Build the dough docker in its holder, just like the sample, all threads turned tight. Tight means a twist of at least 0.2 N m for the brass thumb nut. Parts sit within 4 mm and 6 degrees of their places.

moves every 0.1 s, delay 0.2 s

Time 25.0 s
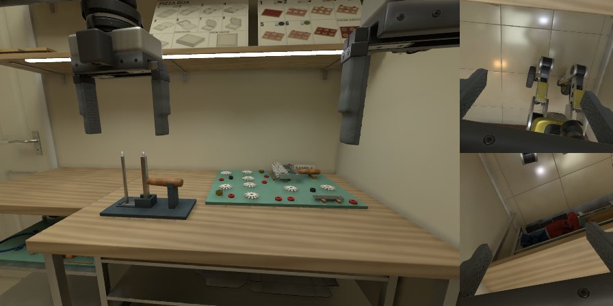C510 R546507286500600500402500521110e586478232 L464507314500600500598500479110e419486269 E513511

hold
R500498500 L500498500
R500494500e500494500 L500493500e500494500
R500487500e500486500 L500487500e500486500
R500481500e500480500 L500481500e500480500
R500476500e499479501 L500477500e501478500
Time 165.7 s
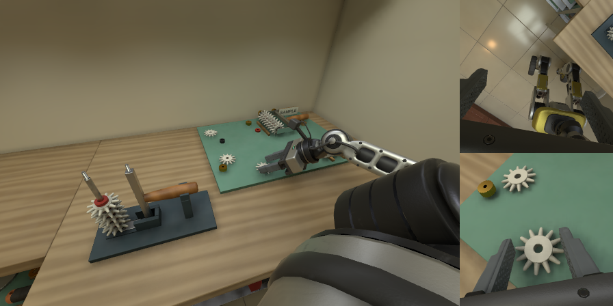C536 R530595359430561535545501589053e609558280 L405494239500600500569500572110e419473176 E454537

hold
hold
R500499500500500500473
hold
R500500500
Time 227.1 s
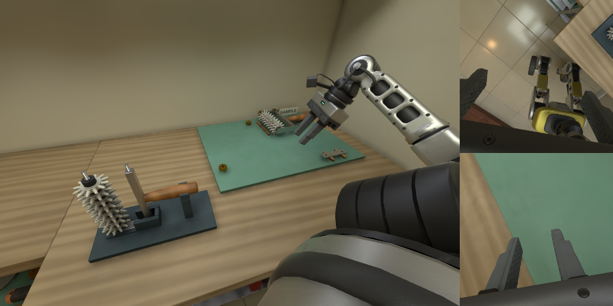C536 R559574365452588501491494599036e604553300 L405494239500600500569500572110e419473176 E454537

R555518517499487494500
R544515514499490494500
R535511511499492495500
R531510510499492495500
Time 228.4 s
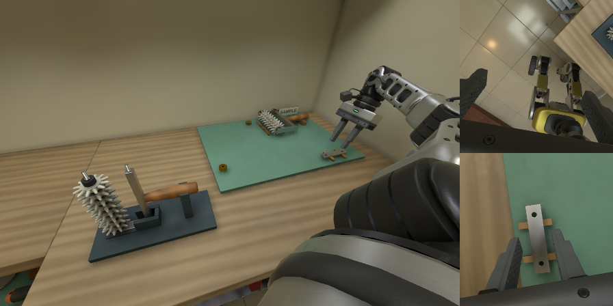C536 R594586376465593486462500592036e598538313 L405494239500600500569500572110e419473176 E454537

R499520499500504500500
R500518500
R500512500
R500507500
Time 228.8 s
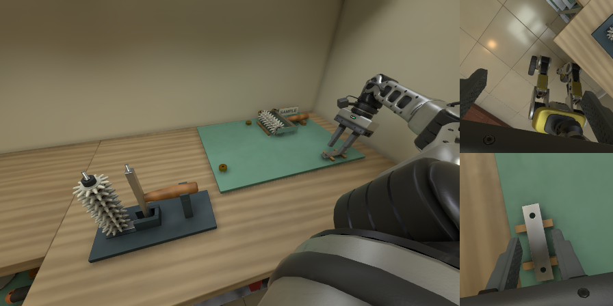C536 R594592375465593488467500595036e599539311 L405494239500600500569500572110e419473176 E454537

R500503500
hold
hold
R500500500500500500479
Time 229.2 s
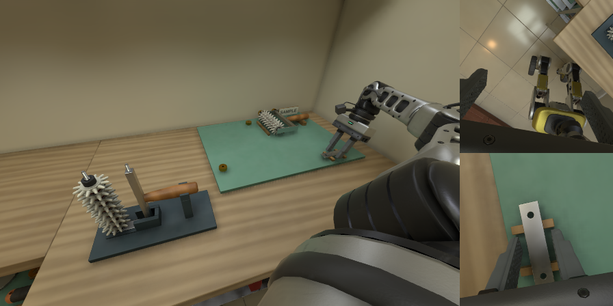C536 R594596375465593488468500595036e599539311 L405494239500600500569500572110e419473176 E454537

hold
hold
hold
hold
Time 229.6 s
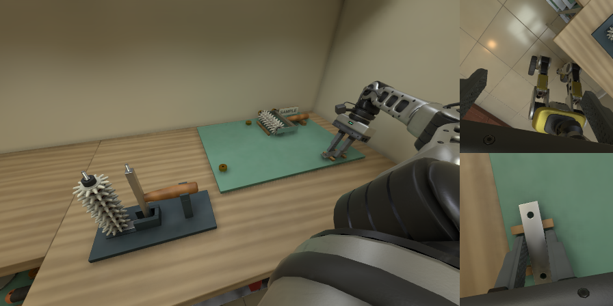C536 R594596375465593488468500595021e599539311 L405494239500600500569500572110e419473176 E454537

R500500500500500500492
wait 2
R499494500e500504499
R496486499
R487477494
R477472487
R464472482
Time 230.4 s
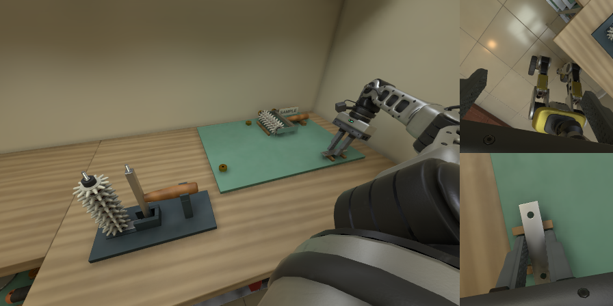C536 R593593375464593488468500595021e599541311 L405494239500600500569500572110e419473176 E454537

R454476477
R448477474
R446477473500501501500
R445477473
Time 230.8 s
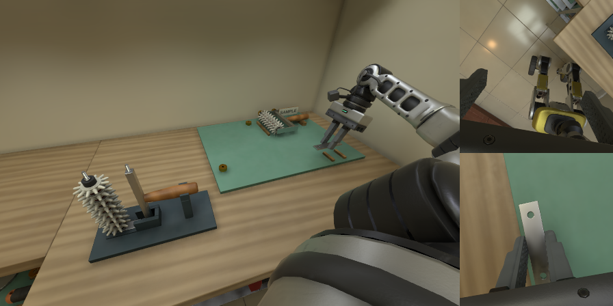C536 R579582368465593488468500595021e604543303 L405494239500600500569500572110e419473176 E454537

R445478473499500501500
R444478473
R444479473e493497513
R444479473
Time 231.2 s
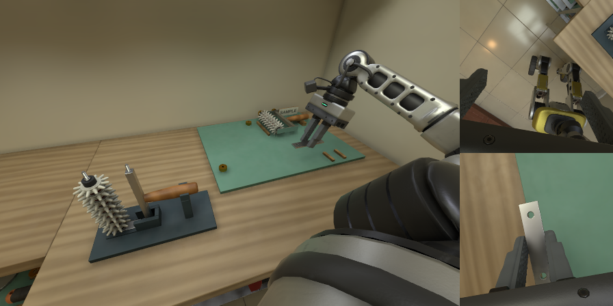C536 R556573357465593489469499595021e606543301 L405494239500600500569500572110e419473176 E454537

R444479473
R444480472
R443480472
R443481472499501501500
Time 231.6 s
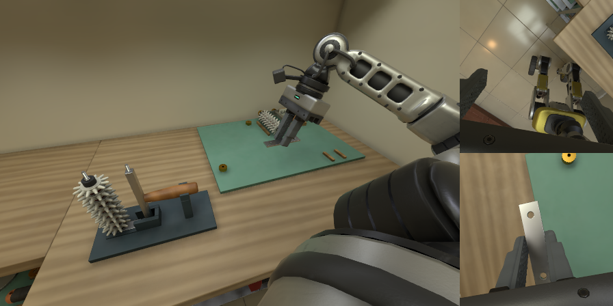C536 R533564345465593489469500595021e602540307 L405494239500600500569500572110e419473176 E454537

R443482473
R443483473
R442483472
R442485471e455471529
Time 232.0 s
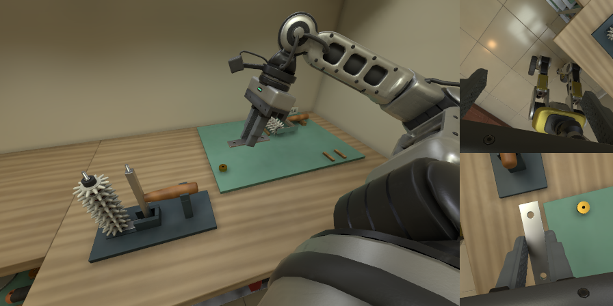C536 R510556333465593489470500595021e593533319 L405494239500600500569500572110e419473176 E454537

R442486472
R442488472
R441491472
R441494472
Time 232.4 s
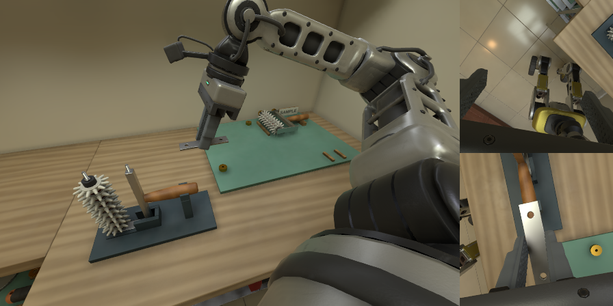C536 R486550321465593489470500595021e574521331 L405494239500600500569500572110e419473176 E454537

R442498472e440477505
R448504475
R456508479
R470509486
